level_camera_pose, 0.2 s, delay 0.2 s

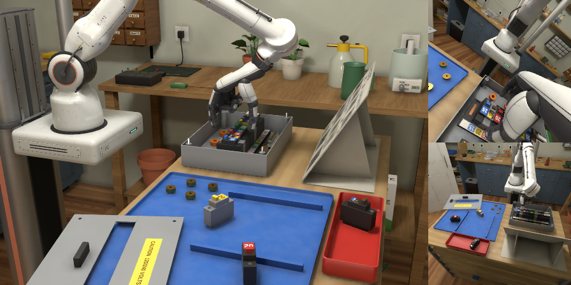R 48 479 1390, 0 100 0, -94 0 35, 62, tips 21 10 177, 21 123 178, 9 62 105, -14 57 94, -31 56 84. Base. Camera 599, -1 36 93, 100 2 0
R512620598500600500406500535062t500500500i500500500m500500500r500500500l500500500 B500500500

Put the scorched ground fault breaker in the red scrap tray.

R512622597500600499406500535062i499500500
